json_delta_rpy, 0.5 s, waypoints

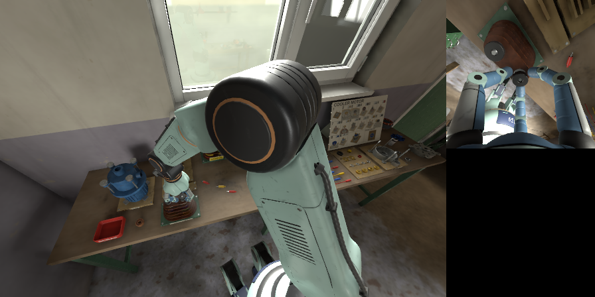R 386 203 847, 1 0 -100, 18 -98 0, 31, tips 0 -24 147, 20 11 146, -21 11 147. Base. Head -26 46. Camera 51 175 1428, 63 -30 -72, -44 -90 0

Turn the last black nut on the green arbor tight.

{"arm": {"position": {"x": -0.3, "y": 0.0, "z": -0.1}, "rotation": {"roll": -0.5, "pitch": -0.1, "yaw": 63.5}, "grip": 0.23, "thumb": {"thumb_x": 0.0, "thumb_y": -0.2, "thumb_z": 0.0}, "index": {"index_x": 1.1, "index_y": 0.3, "index_z": 0.9}, "middle": {"middle_x": 0.0, "middle_y": 0.1, "middle_z": 0.0}}}
